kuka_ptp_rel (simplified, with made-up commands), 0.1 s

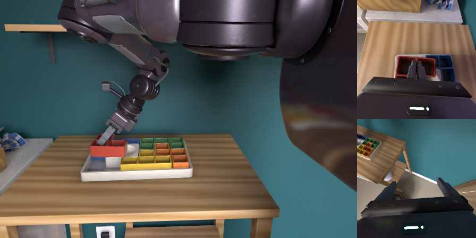R joints 91 125 -65 141 -62 21 -86, 366 -357 325, 62 28 -73, 44 -90 3, 110. L joints 93 39 -118 71 -84 -25 29, 563 441 94, 9 63 -77, 99 -14 0, 3. Torso joints 785. Camera -212 307 405, 95 -11 -31, -12 -99 1

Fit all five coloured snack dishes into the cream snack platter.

R: PTP_REL {A1 -0.08, A2 0.19, A3 -0.63, A4 0.11, A5 0.42, A6 -0.39, A7 -0.28}
L: PTP_REL {A1 -0.10, A2 -0.61, A3 -1.61, A4 -1.47, A5 0.49, A6 1.64, A7 1.24}
L: GRIP(0.4)
SET_torso({t1 2.7})
